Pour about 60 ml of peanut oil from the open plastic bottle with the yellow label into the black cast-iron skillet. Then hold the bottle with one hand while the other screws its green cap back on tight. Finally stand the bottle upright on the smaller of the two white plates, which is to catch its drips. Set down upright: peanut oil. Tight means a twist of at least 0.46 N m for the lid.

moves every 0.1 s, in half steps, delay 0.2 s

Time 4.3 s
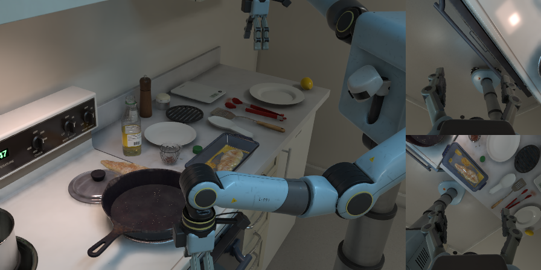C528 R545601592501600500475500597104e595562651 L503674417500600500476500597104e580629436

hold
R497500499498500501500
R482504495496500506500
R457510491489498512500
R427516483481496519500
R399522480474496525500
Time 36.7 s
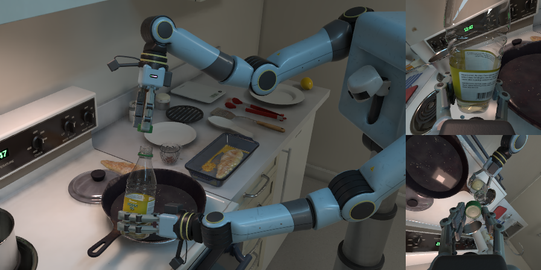C528 R471623485488592461526465410035e543606535 L463675465409518537541540582060e591644453

hold
R502498499
hold
hold
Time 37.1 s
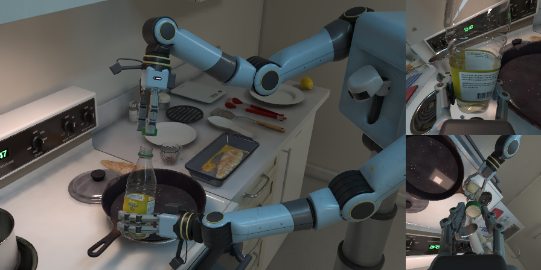C528 R473623482491592461527465411035e544605533 L463675465409518537541540582060e591644453

R499506498
R499514496
R498522492
R497528490
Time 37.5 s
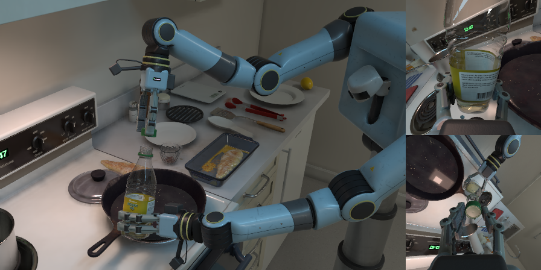C528 R473625481491592461527465411035e544605533 L463675465409518537541540582060e591644453

R497526490
R499522492
R499520492
R499518492
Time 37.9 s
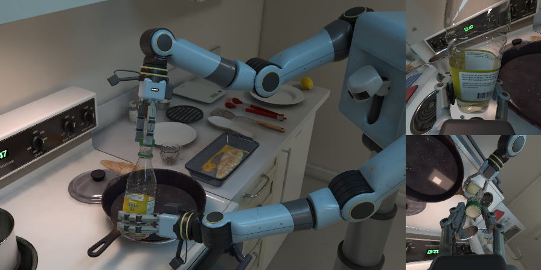C528 R472630479491592461527464411035e545606532 L463675465409518537541540582060e591644453

R499514492
R500510494498500501500
hold
R501506497497508497500
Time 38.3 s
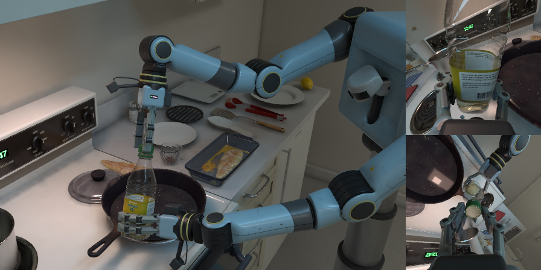C528 R471633478491592461527465411035e545606532 L463676464409519537541540582060e591644452

R501504497494540483500
R503504497491576467500
R503504497489594459500
R503506495488598457500 L499492504
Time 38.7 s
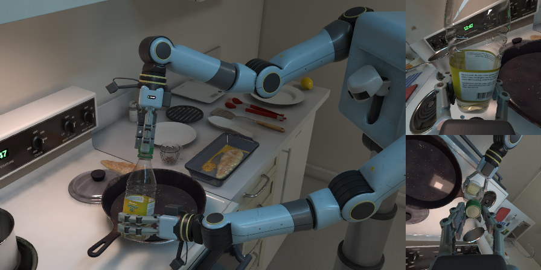C528 R471633478491592461506461408035e545606532 L463676464409519537541540582060e591644452

R503506495488600457500
R503504495489600459500
R503504495487598460500
R501504496487598460500
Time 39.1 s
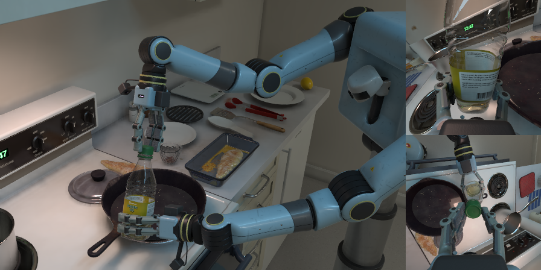C528 R471634478491592462433466434035e545606532 L463676464409518537541539582060e591644452

R501504496487600460500
R499504496489600459500
R500504494489600459500
R499504496489600459500
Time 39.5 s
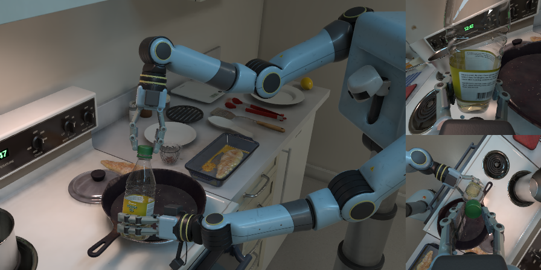C528 R472634478491592461400491500035e545606532 L463675464409518537541538583060e591644452

R501504496489600459500
R499504496489598459500
R501504496491598459500
R501504496491600459500
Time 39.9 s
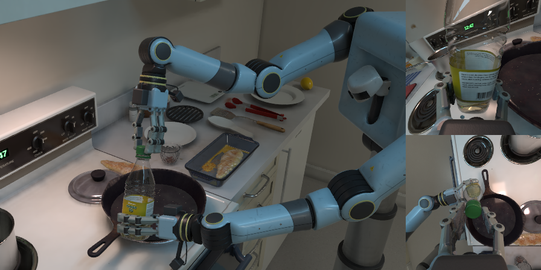C528 R472634478491591460435525572035e545606532 L462676464409519537541538583060e591644452

R501504497491600459500
R501504497489598459500
R501504497489598459500
R501504497489598459500
